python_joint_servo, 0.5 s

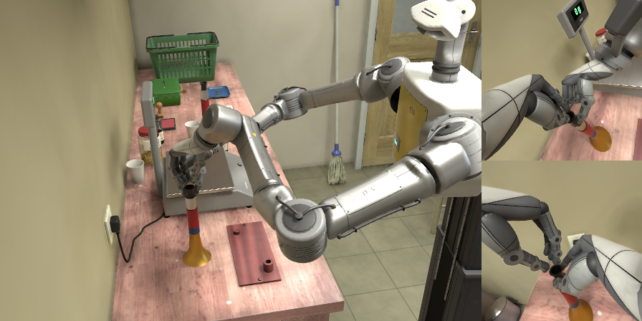R joints 56 40 -58 100 50 -36 88, 721 24 240, -7 79 -60, 100 8 -1, 7, tips 16 33 134, 17 65 135, 7 48 68, -11 46 60. L joints 65 36 -50 104 48 -78 44, 715 31 287, 7 -3 -100, -89 46 -7, 6, tips 17 -39 135, 25 -61 136, 6 -62 136, -11 -62 132. Torso joints 872. Base. Camera 526 1115 941, 4 -87 -49, -100 -2 -4
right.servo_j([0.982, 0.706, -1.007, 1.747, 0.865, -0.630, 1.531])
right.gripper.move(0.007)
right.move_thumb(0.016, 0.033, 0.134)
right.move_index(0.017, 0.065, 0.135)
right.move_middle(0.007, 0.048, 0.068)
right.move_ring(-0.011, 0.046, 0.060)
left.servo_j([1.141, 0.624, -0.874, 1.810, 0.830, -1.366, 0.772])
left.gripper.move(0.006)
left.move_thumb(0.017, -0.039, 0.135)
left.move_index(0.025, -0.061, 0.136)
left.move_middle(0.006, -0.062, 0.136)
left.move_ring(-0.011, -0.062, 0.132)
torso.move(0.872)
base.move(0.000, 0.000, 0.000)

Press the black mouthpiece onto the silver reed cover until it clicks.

right.servo_j([0.980, 0.711, -1.007, 1.748, 0.870, -0.627, 1.527])
right.gripper.move(0.009)
right.move_thumb(0.016, 0.032, 0.134)
right.move_index(0.017, 0.066, 0.136)
left.servo_j([1.141, 0.632, -0.867, 1.833, 0.835, -1.381, 0.782])
left.gripper.move(0.032)
left.move_thumb(0.014, -0.025, 0.135)
left.move_index(0.025, -0.076, 0.136)
left.move_middle(0.007, -0.076, 0.136)
left.move_ring(-0.012, -0.077, 0.132)
